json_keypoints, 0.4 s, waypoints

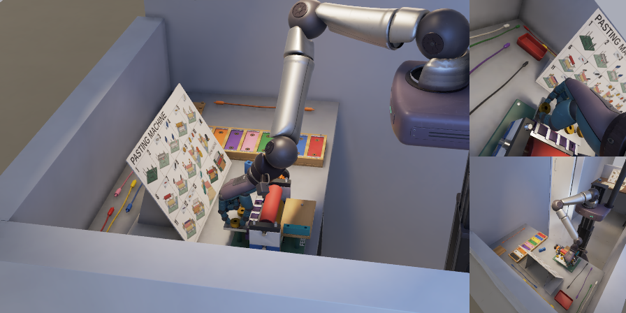R 512 124 89, 0 0 -100, 100 1 0, 11, tips 15 29 124, 15 64 125, 7 45 63, -10 43 56, -22 41 51. Base. Camera 208 1441 1156, 19 -82 -54, -98 -20 -3
{"arm": {"points": [511.4, 124.3, 208.8, 496.1, 124.1, 88.8, 527.0, 124.2, 88.8], "thumb": [15.0, 28.7, 123.7], "index": [15.1, 64.1, 125.2], "middle": [6.8, 44.9, 62.8], "ring": [-9.9, 43.3, 55.8], "little": [-21.7, 41.5, 51.4]}, "base": [0.0, 0.0, 0.000]}

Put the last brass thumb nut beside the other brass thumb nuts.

{"arm": {"points": [511.3, 124.8, 228.5, 492.3, 124.6, 108.5, 530.3, 124.7, 108.5], "thumb": [15.0, 23.9, 123.8], "index": [15.1, 68.6, 125.3], "ring": [-10.0, 43.6, 55.6], "little": [-21.0, 40.6, 52.2]}, "base": [-0.1, 0.0, 0.000]}
